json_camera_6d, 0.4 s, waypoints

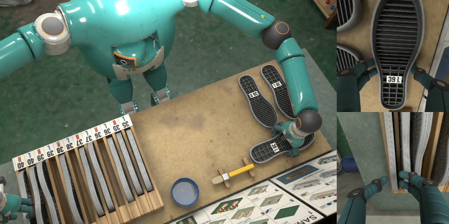R -455 315 913, 0 50 86, 94 -29 17, 24, tips 0 -20 145, 12 21 146, -12 21 146. L 426 116 1115, 1 37 93, 38 86 -35, 70, tips 0 45 145, 12 -44 147, -12 -40 146. Base. Camera 1118, -2 -38 -93
{"right": {"position": [-0.455, 0.315, 0.913], "rotation": [-0.335, -0.814, 0.474, 0.942, -0.291, 0.167], "gripper": 0.024, "thumb": [0.000, -0.020, 0.145], "index": [0.012, 0.021, 0.146], "middle": [-0.012, 0.021, 0.146]}, "left": {"position": [0.426, 0.116, 1.115], "rotation": [0.925, -0.355, 0.136, 0.380, 0.857, -0.349], "gripper": 0.070, "thumb": [0.000, 0.045, 0.145], "index": [0.012, -0.044, 0.147], "middle": [-0.012, -0.040, 0.146]}, "base": [0.000, 0.000, 0.000]}

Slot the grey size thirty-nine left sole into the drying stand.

{"right": {"position": [-0.367, 0.262, 0.894], "rotation": [-0.337, -0.828, 0.448, 0.928, -0.373, 0.007], "gripper": 0.025, "thumb": [0.000, -0.021, 0.146], "index": [0.012, 0.021, 0.146], "middle": [-0.012, 0.020, 0.147]}, "left": {"position": [0.397, 0.099, 1.074], "rotation": [0.959, -0.247, 0.136, 0.281, 0.872, -0.401], "gripper": 0.052, "thumb": [0.000, 0.019, 0.140], "index": [0.012, -0.021, 0.144], "middle": [-0.012, -0.018, 0.142]}, "base": [0.000, 0.000, 0.000]}
